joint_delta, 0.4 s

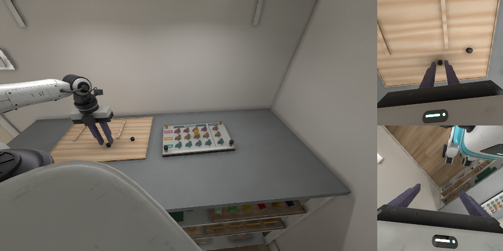R joints -8 136 51 107 -34 102 -130, 292 -231 383, 0 0 -100, 0 100 0, 128. L joints 80 117 -91 101 -88 79 34, 208 627 41, 0 0 -100, 76 -64 0, 29. Torso joints 328. Base. Head 43 39. Camera 133 58 488, 57 53 -63, 68 -73 0

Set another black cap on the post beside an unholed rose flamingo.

L500499492496503490495500 B500500500
